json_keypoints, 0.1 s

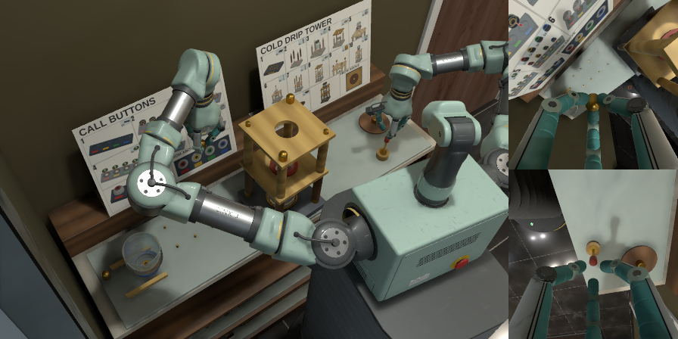R 434 -246 139, 0 0 -100, 84 -54 0, 25, tips 0 -21 146, 18 10 147, -18 10 146. L 450 336 340, 2 5 -100, -5 -100 -5, 15, tips 0 15 145, 13 -8 145, -14 -8 145. Base. Camera -392 571 1345, 56 -25 -79, -41 -91 0
{"right": {"points": [434.3, -246.2, 258.7, 414.8, -234.2, 138.7, 452.7, -258.5, 138.6], "thumb": [0.0, -20.6, 146.5], "index": [17.5, 10.3, 146.7], "middle": [-17.8, 10.3, 146.4]}, "left": {"points": [448.2, 330.6, 459.5, 449.4, 319.0, 338.8, 451.1, 353.8, 340.5], "thumb": [0.0, 14.6, 144.8], "index": [13.4, -7.7, 145.1], "middle": [-14.0, -8.2, 145.5]}, "base": [0.0, 0.0, 0.000]}

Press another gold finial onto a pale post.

{"right": {"points": [434.2, -246.6, 258.7, 414.6, -234.4, 138.8, 452.8, -258.9, 138.6], "thumb": [0.0, -20.9, 146.6], "index": [17.3, 9.9, 146.3], "middle": [-17.5, 10.7, 146.6]}, "left": {"points": [453.7, 257.3, 501.2, 454.6, 243.0, 380.5, 456.5, 282.1, 382.2], "thumb": [0.0, -11.0, 128.2], "index": [-18.4, 9.5, 119.2], "middle": [18.0, 11.9, 118.5]}, "base": [-0.1, -0.1, 0.000]}
